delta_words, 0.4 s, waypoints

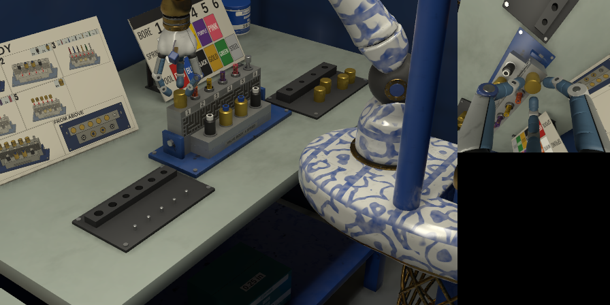R -119 760 1545, -1 100 1, -85 -1 52, 36, tips 0 -25 147, 22 13 147, -23 13 147. Base. Camera 938, 0 52 86, 100 1 0

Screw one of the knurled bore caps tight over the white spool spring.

R right 1 away 1 ccw 54 close 1i500500500m500500500 B500500500
